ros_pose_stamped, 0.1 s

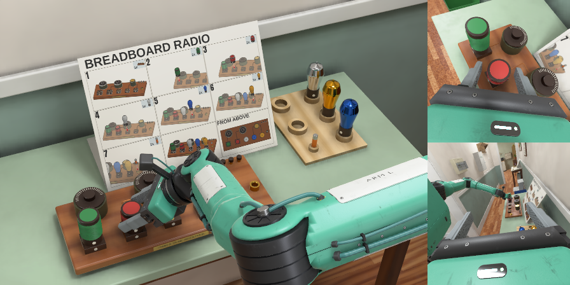R 481 -224 461, 9 99 -7, 99 -10 -9, 110. L 611 609 88, 56 47 -69, 63 -77 -1, 66. Camera -190 1024 1082, 59 -45 -67, -60 -80 1
right_pose: {position: {x: 0.4805, y: -0.2242, z: 0.4613}, orientation: {x: -0.562, y: -0.469, z: -0.481, w: 0.482}}
right_gripper: {position: 0.1100}
left_pose: {position: {x: 0.6110, y: 0.6086, z: 0.0878}, orientation: {x: -0.866, y: -0.307, z: -0.371, w: 0.138}}
left_gripper: {position: 0.0658}

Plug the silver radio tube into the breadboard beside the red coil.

right_pose: {position: {x: 0.4804, y: -0.2243, z: 0.4612}, orientation: {x: -0.562, y: -0.469, z: -0.482, w: 0.482}}
left_pose: {position: {x: 0.6090, y: 0.6071, z: 0.0974}, orientation: {x: -0.866, y: -0.307, z: -0.370, w: 0.138}}
